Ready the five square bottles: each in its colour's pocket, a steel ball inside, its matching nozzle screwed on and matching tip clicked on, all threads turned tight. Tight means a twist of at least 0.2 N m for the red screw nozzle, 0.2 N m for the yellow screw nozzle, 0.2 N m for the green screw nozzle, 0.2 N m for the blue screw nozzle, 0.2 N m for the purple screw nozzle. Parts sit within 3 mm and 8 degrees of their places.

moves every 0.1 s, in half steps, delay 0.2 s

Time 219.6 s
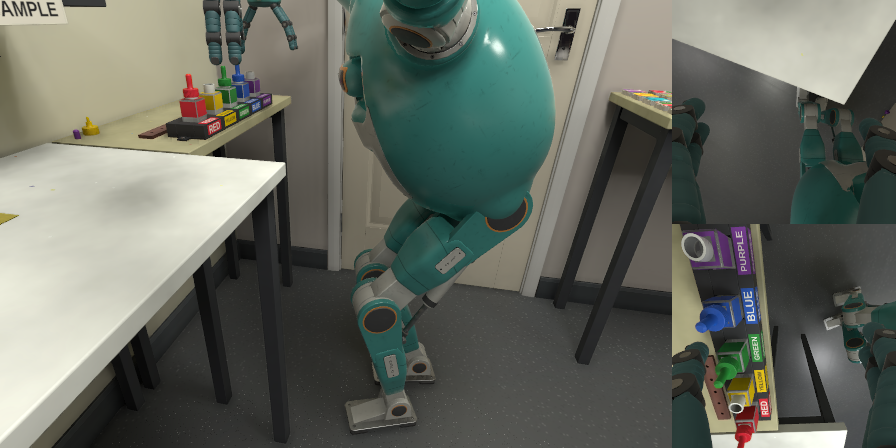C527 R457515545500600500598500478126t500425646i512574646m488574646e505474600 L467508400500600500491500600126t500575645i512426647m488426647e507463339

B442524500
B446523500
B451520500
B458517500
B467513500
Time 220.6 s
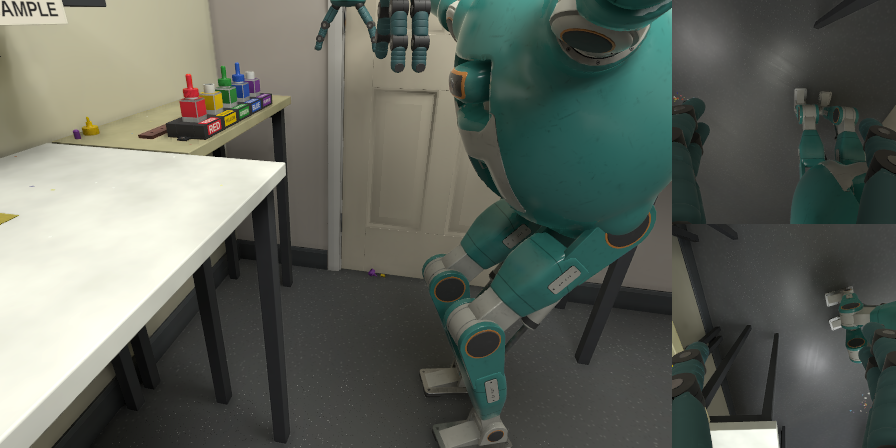C527 R508515530500600500598500478126t500425646i512574646m488574646e555474585 L517508385499600500491500600126t500575645i512426647m488426647e557463323

hold
hold
hold
hold
hold
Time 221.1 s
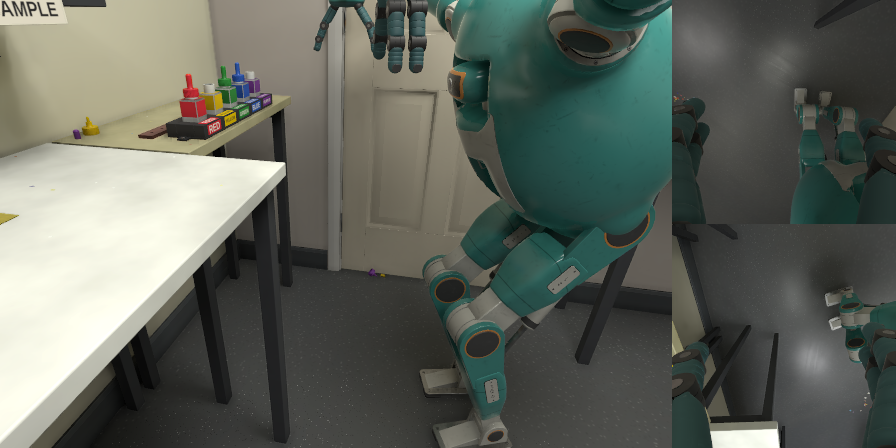C527 R507515530500600500598500478126t500425646i512574646m488574646e555474585 L516508385500600500491500600126t500575645i512426647m488426647e556463323

R499502502
R494508508500504500500
R488518518499508502500
R484528525499512502500
R480538534499514502500
R478548541499516502500e515542517
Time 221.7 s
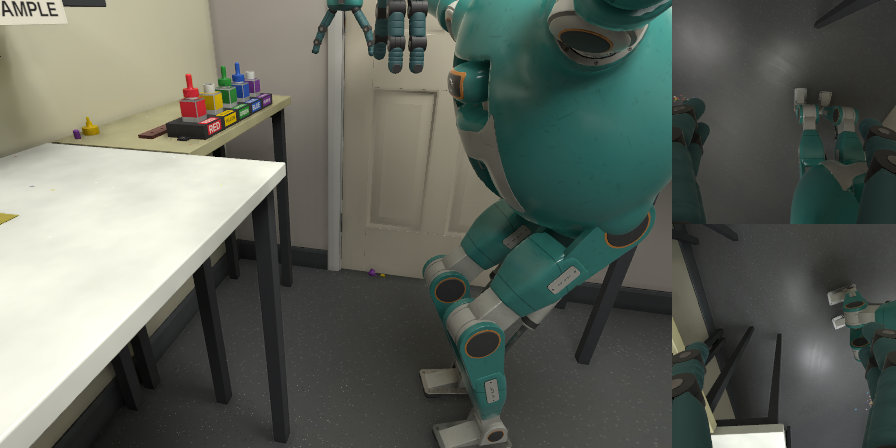C527 R505518533499600500597501474126t500425646i512574646m488574646e555475586 L516508385500600500491500600126t500575645i512426647m488426647e556463323

R477560546499518502500e515554519
R476572550499520502500e517556516
R479586553501520502500e518560514
R485598552501520502500e518572512
R489610544500520500500e519578509 Le500498500
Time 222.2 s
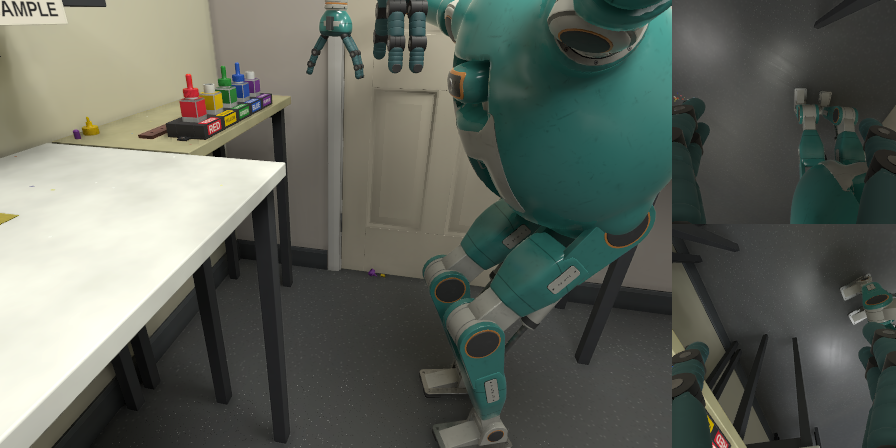C527 R499534545497600498591502458126t500425646i512574646m488574646e559487590 L516508385500600500491500600126t500575645i512426647m488426647e556463323

R495622536501518498500e520582505
R503632526503514497500e516590498
R509638512503508497500e514590492
R517642495503504495500e513590486
R521638480e509588479
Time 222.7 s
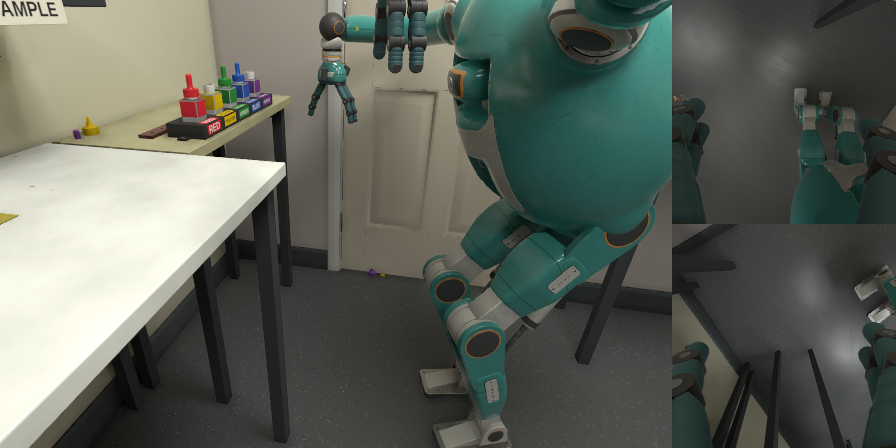C527 R498568556499600500583501444126t500425646i512574646m488574646e564509591 L516508385500600500491500600126t500575645i512426647m488426647e556463323

R525636464501498498500e507586473
R528630449501492496500e504584468
R530618436501488498500e500580463
R531608425502486499500
R532596421500484500500
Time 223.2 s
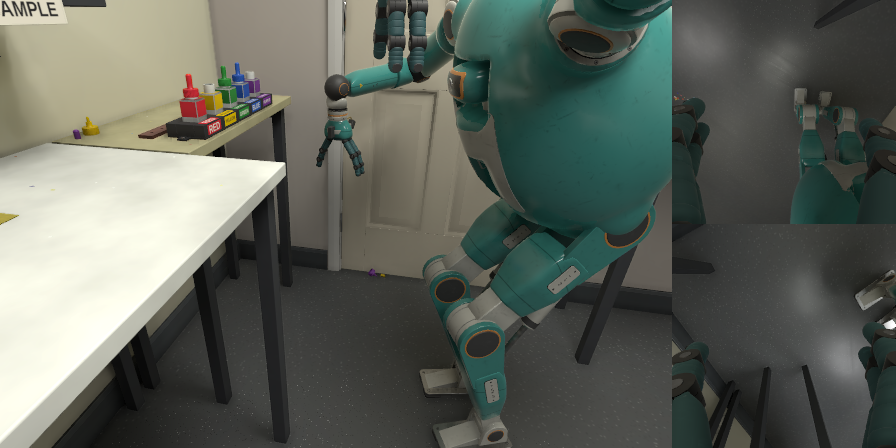C527 R504605547504600502584498446126t500425646i512574646m488574646e566533585 L516508385500600500491500600126t500575645i512426647m488426647e556463323

R529582417498482501500
R527568418499482502500
R526556422497482503500
R525544431497484503500e496532470
R519534441497486505500e493524475
